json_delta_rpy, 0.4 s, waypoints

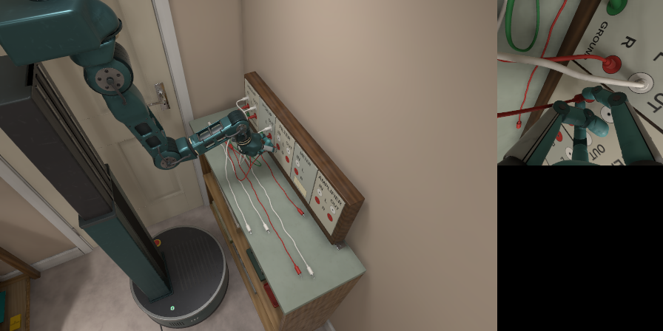R 537 -2 981, 78 3 -63, 63 3 78, 21, tips 0 30 106, 11 6 152, -13 7 152. Base. Camera 151 -727 1864, 23 59 -77, 92 -39 -2

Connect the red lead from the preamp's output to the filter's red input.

{"arm": {"position": {"x": 3.8, "y": 0.0, "z": -0.4}, "rotation": {"roll": 0.1, "pitch": 0.1, "yaw": 0.0}, "grip": 0.04, "thumb": {"thumb_x": 0.0, "thumb_y": -0.2, "thumb_z": 0.1}, "index": {"index_x": -14.3, "index_y": -8.3, "index_z": -8.6}, "middle": {"middle_x": 13.2, "middle_y": -7.8, "middle_z": -7.6}}, "base": {"forward": 0.1, "left": 0.0, "turn_left": 0.0}}
